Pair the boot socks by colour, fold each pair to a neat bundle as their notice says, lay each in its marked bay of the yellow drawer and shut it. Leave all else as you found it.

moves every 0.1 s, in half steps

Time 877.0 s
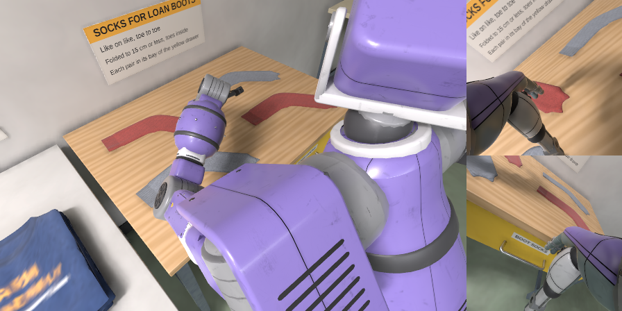C549 R586660388500600500441500580096t515488623i521606624m504606625r487607622e635546383 L472643410500600500559500419096t515512623i521394624m504394625r487393622e467618320

hold
E509499
E532496
E566492
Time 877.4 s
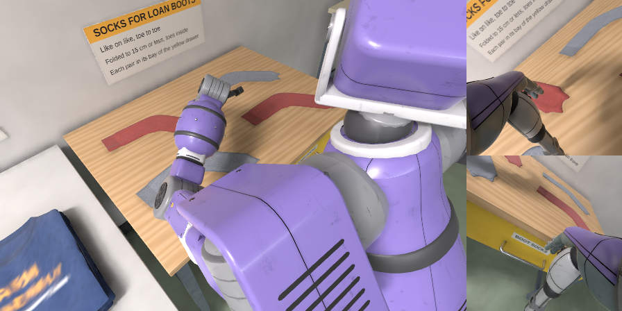C549 R586660388500600500441500580096t515488623i521606624m504606625r487607622e635546383 L472643410500600500559500419096t515512623i521394624m504394625r487393622e467618320

E600488
E626485
E639484
E638484
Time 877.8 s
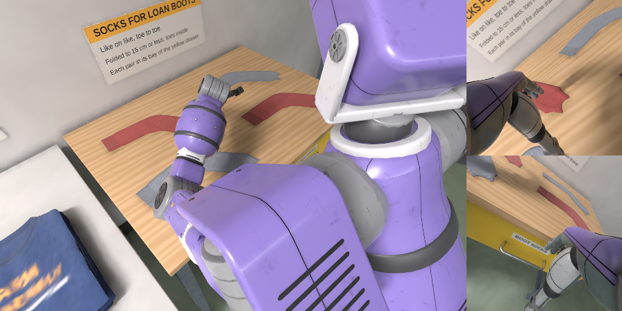C549 R586660388500600500441500580096t515488623i521606624m504606625r487607622e635546383 L472643410500600500559500419096t515512623i521394624m504394625r487393622e467618320

E623486
E595489
E558493
hold
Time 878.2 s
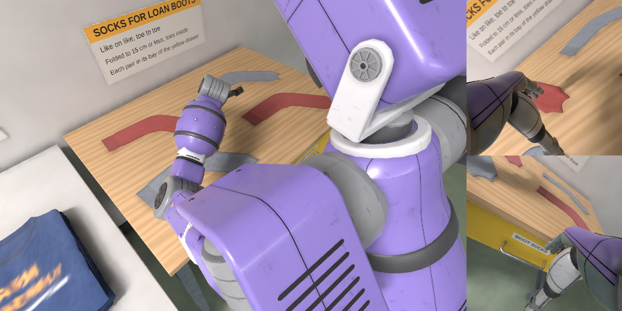C549 R586659388500600500441500580096t515488623i521606624m504606625r487607622e634546383 L472643410500600500559500419096t515512623i521394624m504394625r487393622e467618320

hold
hold
hold
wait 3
Re514504488
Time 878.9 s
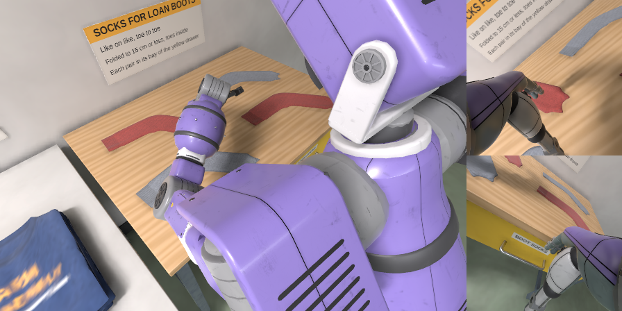C549 R586660388500600500441500580096t515488623i521606624m504606625r487607622e635546383 L472643410500600500559500419096t515512623i521394624m504394625r487393622e467618320

Re525508476
Re531508470
Re528510471
Re524512473
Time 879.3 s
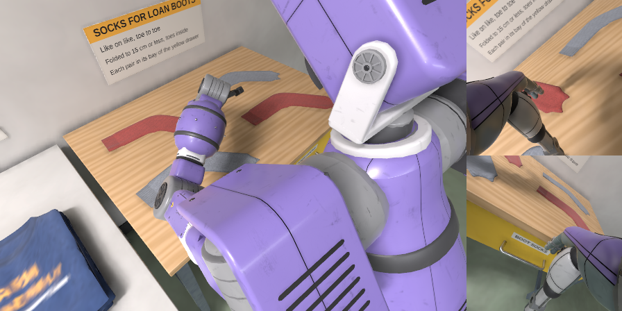C549 R587659388500600500441500580096t515488623i521606624m504606625r487607622e640548378 L472643410500600500559500419096t515512623i521394624m504394625r487393622e467618320

Re523512475
Re524510473
Re520512475
Re517514476
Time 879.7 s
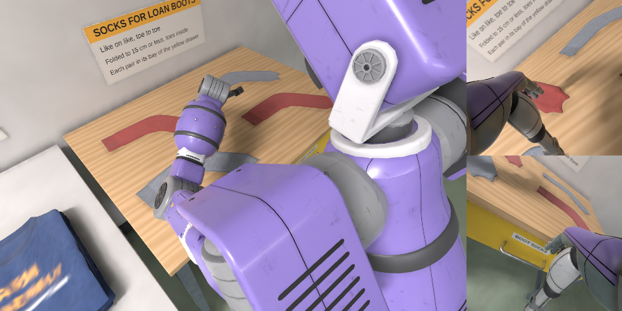C549 R586660388500600500441500580096t515488623i521606624m504606625r487607622e645551372 L472643410500600500559500419096t515512623i521394624m504394625r487393622e467618320

Re517512476
Re517512476
Re517512476
Re516514474
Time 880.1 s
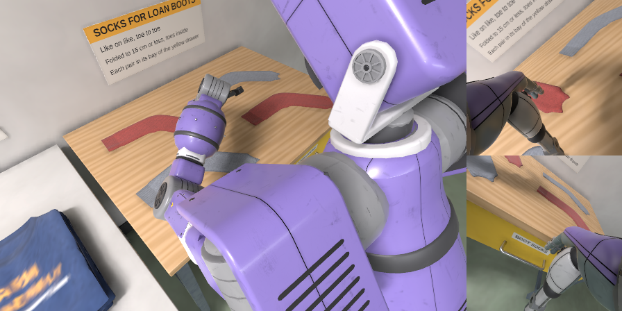C549 R586659388500600500441500580096t515488623i521606624m504606625r487607622e649553367 L472643410500600500559500419096t515512623i521394624m504394625r487393622e467618320

Re516514474
Re516514474
Re516512474
Rt500501500i500499500m500499500r500499500e514516473 Lt500499500i500501500m500501500r500501500
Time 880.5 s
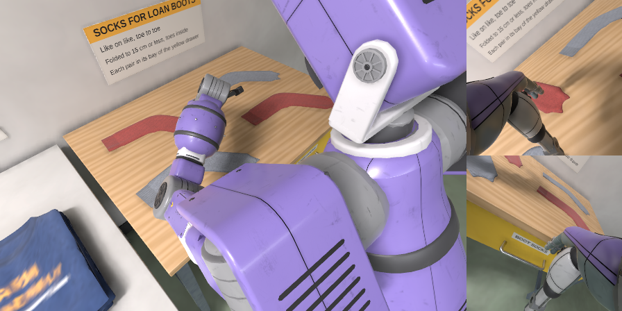C549 R586659388500600500441500580096t515488623i521606624m504606625r487607622e652556362 L472643410500600500559500419096t515512623i521394624m504394625r487393622e467618320

R493480524500496500500t500506501i500494501m500493500r500493500 L483494483500508500500t500494501i500506501m500507500r500507500
R482452556500488500500t500511501i500489501m500488500r500488500 L456482462500518503500t500489501i500511501m500512500r500512500
R465440571500484500500t500515501i500486501m500488500r500488500 L438478446500524503500t500485501i500514501m500512500r500512500
R444444566502484501500t500513500i500488500m500488500r500488500 L434478444500526503500t500487500i500512500m500512500r500512500
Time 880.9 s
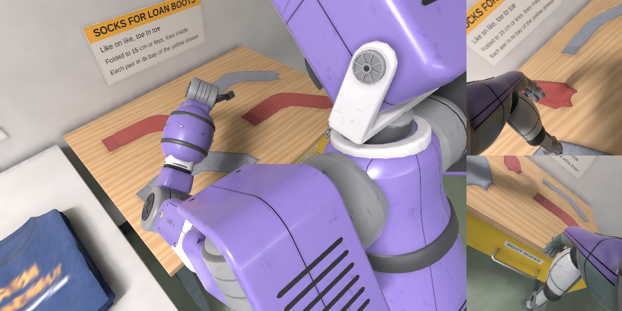C549 R583652397500600500435500576080t515499624i521594626m504595625r488595622e651552362 L465640403499600501551501414080t515501624i521406626m504405625r488405622e460619313

R422452558502484501500t500512500i500489500m500488500r500488500 L436476442500526503500t500488500i500511500m500512500r500512500
R409460548500484500500t500513500i500489500m500488500r500488500 L437474443500526503500t500487500i500511500m500512500r500512500
R398462540499484502500t500511500i500489500m500488500r500488500 L436476442499526504500t500487500i500511500m500512500r500512500e444480433
R395462534500484503500t500506500i500498500m500499500r500495500 L434476444499526504500t500499500i500500499m500501500r500506500
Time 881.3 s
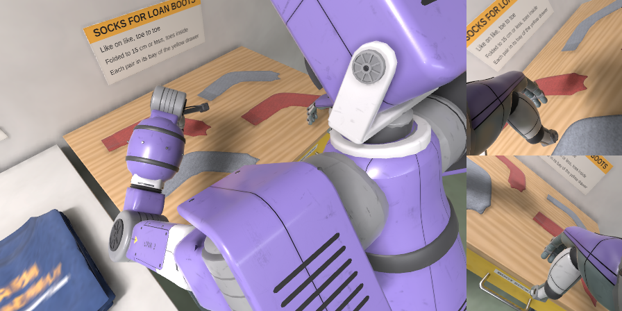C549 R564643407500600500427500568049t515515624i521579626m504580625r488580622e646557373 L451635391496600502533503406049t515485624i521421626m504420625r488420622e449617299

R397464520502482501500t500498500i500499500m500499500r500499500 L436476445500526503500t500490498i500505499m500503499r500505500
R399470504502482501500t500502500i500498500m500497500r500498500 L439478444500524503500t500499500i500504500m500504500
R394472486502484501500t501510499i500492499m500495499 L436476442500524503500t500497500m500505500r500504500
R394476469502484501500t500500499i500499500m500499500r500499500 L436476442500526503500t500500501i500503501m500504501
